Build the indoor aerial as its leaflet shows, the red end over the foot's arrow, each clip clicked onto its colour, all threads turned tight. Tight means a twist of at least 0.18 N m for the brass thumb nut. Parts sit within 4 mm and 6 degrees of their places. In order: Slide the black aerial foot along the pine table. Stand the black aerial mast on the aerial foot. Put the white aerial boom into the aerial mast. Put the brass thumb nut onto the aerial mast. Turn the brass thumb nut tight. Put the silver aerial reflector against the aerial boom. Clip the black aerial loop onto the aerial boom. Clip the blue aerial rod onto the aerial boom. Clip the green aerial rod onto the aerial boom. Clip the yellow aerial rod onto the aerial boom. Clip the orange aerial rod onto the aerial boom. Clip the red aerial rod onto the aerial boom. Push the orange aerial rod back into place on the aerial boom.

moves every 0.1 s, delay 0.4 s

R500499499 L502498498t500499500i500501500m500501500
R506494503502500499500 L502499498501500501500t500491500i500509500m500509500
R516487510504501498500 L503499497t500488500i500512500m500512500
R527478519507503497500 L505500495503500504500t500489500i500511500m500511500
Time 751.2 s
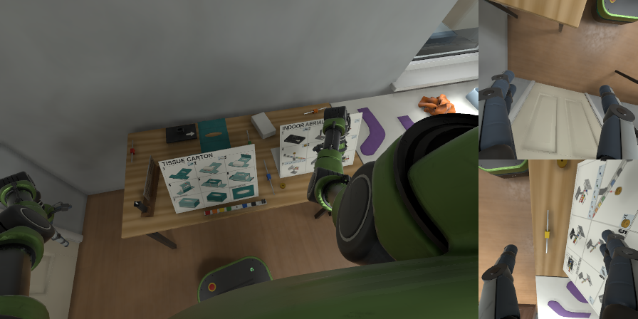C560 R598714368500600500465500594126t500425646i512574647m488574647e562642305 L330714301500600500535500406126t500575645i512426647m488426647e383616269

R536471525510504496500 L507500493505500506500t500489500i500511500m500511500
R541467528513505495500 L511501491507500509500t500489500i500511500m500511500
R543465530515506493500 L513500490510500513500t500489500i500511500m500511500
R543465530516506493500 L514500489512500516500t500489500i500511500m500511500
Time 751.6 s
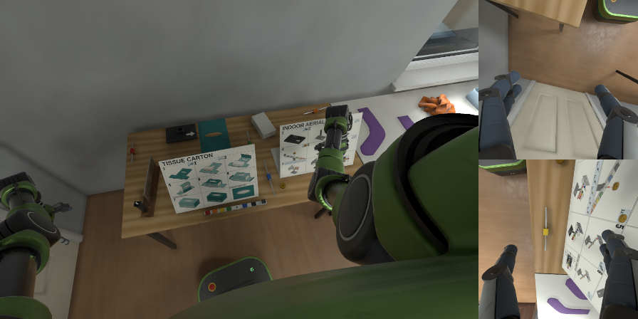C560 R600713369501600501465499594126t500425646i512574647m488574647e563642305 L330714301499600500535501406116t500567646i512434647m488434647e385619268

R543464531516506493500 L515501488514500517500t500489500i500511500m500511500
R542465530515506493500 L514501488513500517500t500489500i500511500m500511500
R541465530514506493500t500501500i500499500m500499500 L512501489512500515500t500489500i500511500m500511500
R536469526511505494500t500509500i500491500m500491500 L509500491509500511500t500495499i500504499m500504499
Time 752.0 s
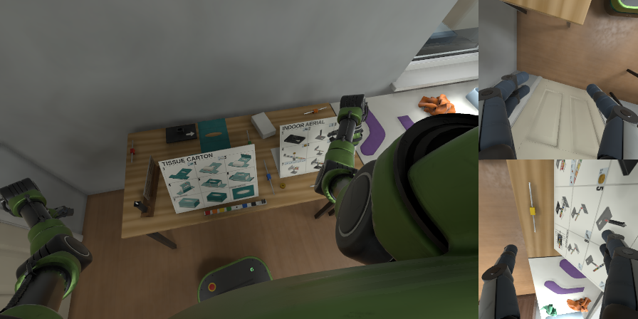C560 R614701380508598516471487595126t500425646i512574647m488574647e568639309 L333715298488599509534513407087t500552646i512449647m488449647e397635258

R530475521509503496500t500512500i500488500m500488500 L506500494506500507500t500477495i500518497m500518497
R520482514t500511500i500489500m500489500 Lt500496500i500503500m500503500
R510490507503501499500t500510499i500490499m500490499 Lt500479494i500518497m500518497
Rt500511500i500489500m500489500 L500500499t500508502i500496501m500496501
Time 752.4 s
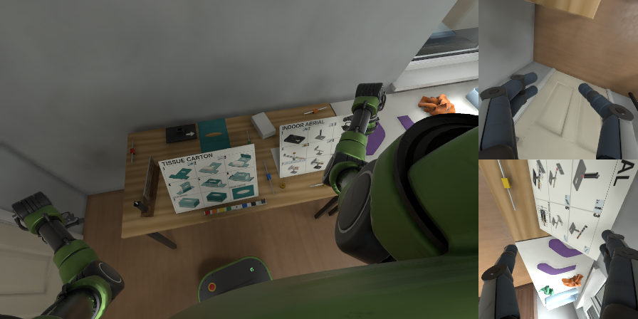C560 R626691390516594530475475593126t500425646i512573647m488573647e573635313 L337715296473594522531530410064t500541646i512460647m488460647e413648245

Rt500511500i500489500m500489500
Rt500512500i500488500m500488500
Rt500511500i500489500m500489500
Rt500511500i500489500m500489500
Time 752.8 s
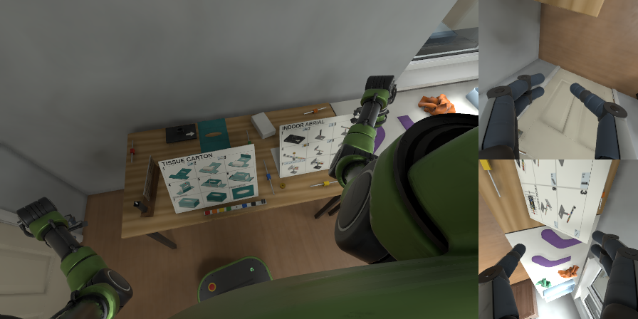C560 R634685396520591536477468592100t500441646i512557647m488557647e576630316 L338715294467591526529536411032t500523643i512474645m488474645e418650241

Rt500511500i500488500m500488500
R500498498t500512500i500488500m500488500
R499498497t500501500i500499500m500499500 L499499498
Rt500515497i500488498m500488498
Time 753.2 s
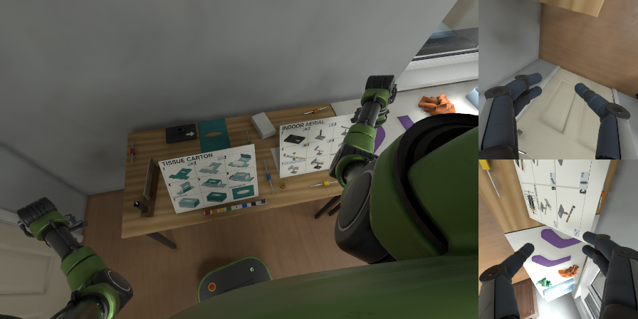C560 R635685396521591537477468592075t500453646i512545647m488545647e577630316 L338715294467591526529536411051t500535646i512467646m488467646e418650241

Rt500505500i500495500m500495500
Rt500517495i500486497m500486497 L500500498
Rt500531487i500474492m500474492
R500499499t500496501i500502501m500502501
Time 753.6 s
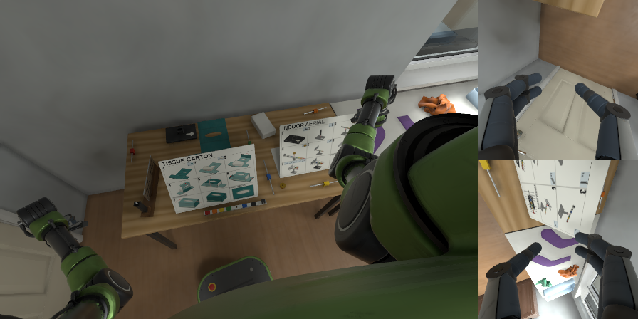C560 R635685396521591537477468592052t500465646i512534647m488534647e577630316 L338715294467591526529536411051t500535646i512467646m488467646e418650241

Ri500510503m500510503
B504499499
B511496497
B518493495
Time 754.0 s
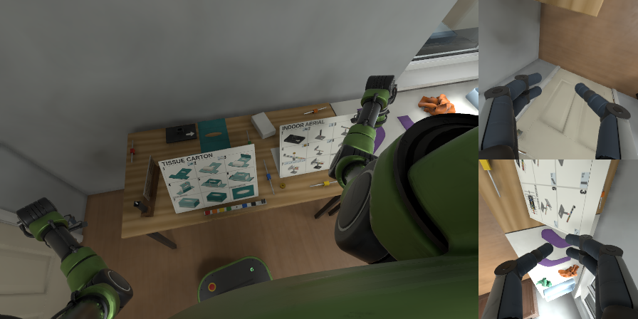C560 R634684395521591537477468592018t500484641i512519644m488519644e577631316 L338715294467591526529536411051t500535646i512467646m488467646e418650241

B525491494
B532488492
B538486490
B542484489
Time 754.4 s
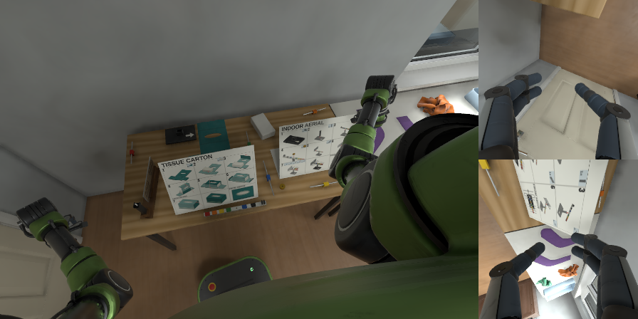C560 R635684396521591537477468592041t500470645i512528647m488528647e576631317 L338715295467591527529537412051t500535646i512467646m488467646e418650242

B547483488
B551481486
B553480485
B555479485
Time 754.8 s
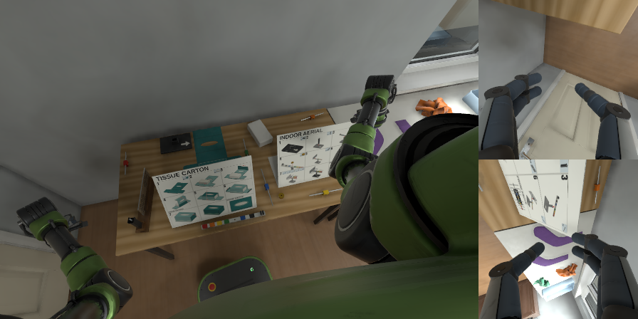C560 R634684396521591537477468592042t500470645i512529647m488529647e577630317 L338715295467591527529536411051t500535646i512467646m488467646e418650242

B556479486
B557479485
B555479485
B554480486
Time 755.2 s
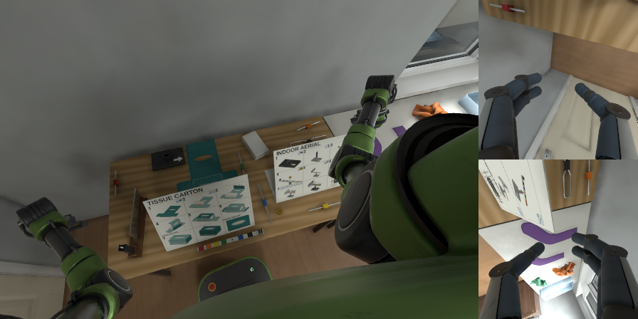C560 R635684396521591537477468592042t500470645i512529647m488529647e576631314 L338715294467591527529536411051t500535646i512467646m488467646e418650238

B551481487
B547482487
B543484488
B538486490
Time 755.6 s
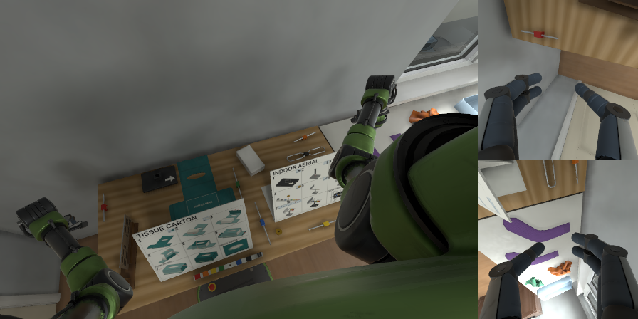C560 R635685395521591536477468592042t500470645i512529647m488529647e576631312 L338715294467591526529536411051t500535646i512467646m488467646e418650237

B532488492
B525491493
B519493495
B512496497
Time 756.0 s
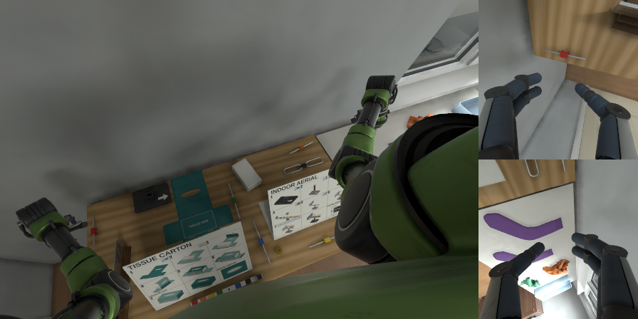C560 R635685395520591536477468592042t500470645i512529647m488529647e576631313 L338715293467591526529536411051t500535646i512467646m488467646e418650237

hold
hold
hold
L497500504504493504500
